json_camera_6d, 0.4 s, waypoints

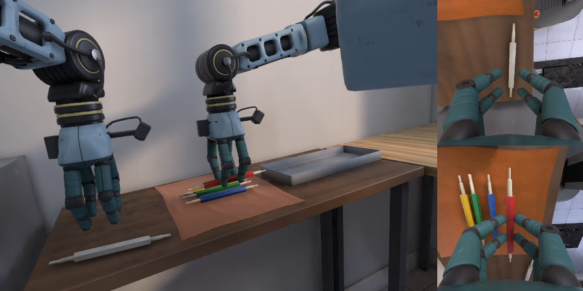R 22 63 510, 12 98 18, 37 12 -92, 10, tips 19 -13 130, 19 13 131, -19 13 131, -19 -13 131. L -177 100 374, 11 98 19, 29 15 -94, 25, tips 19 21 131, 19 -21 131, -19 -21 131, -19 21 131. Base. Camera 216, -11 -98 -18
{"right": {"position": [0.022, 0.063, 0.510], "rotation": [0.922, -0.174, 0.347, 0.370, 0.124, -0.921], "gripper": 0.010, "thumb": [0.019, -0.013, 0.130], "index": [0.019, 0.013, 0.131], "middle": [-0.019, 0.013, 0.131], "ring": [-0.019, -0.013, 0.131]}, "left": {"position": [-0.177, 0.100, 0.374], "rotation": [0.950, -0.159, 0.269, 0.293, 0.150, -0.944], "gripper": 0.025, "thumb": [0.019, 0.021, 0.131], "index": [0.019, -0.021, 0.131], "middle": [-0.019, -0.021, 0.131], "ring": [-0.019, 0.021, 0.131]}, "base": [0.000, 0.000, 0.000]}

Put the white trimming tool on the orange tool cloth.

{"right": {"position": [0.019, 0.063, 0.511], "rotation": [0.923, -0.164, 0.349, 0.371, 0.131, -0.919], "gripper": 0.000, "thumb": [0.019, -0.006, 0.127], "index": [0.019, 0.001, 0.126], "middle": [-0.019, 0.000, 0.126], "ring": [-0.019, -0.001, 0.126]}, "left": {"position": [-0.176, 0.099, 0.374], "rotation": [0.951, -0.151, 0.271, 0.293, 0.147, -0.945], "gripper": 0.025, "thumb": [0.019, 0.021, 0.131], "index": [0.019, -0.021, 0.131], "middle": [-0.019, -0.021, 0.131], "ring": [-0.019, 0.021, 0.131]}, "base": [0.000, 0.000, 0.000]}
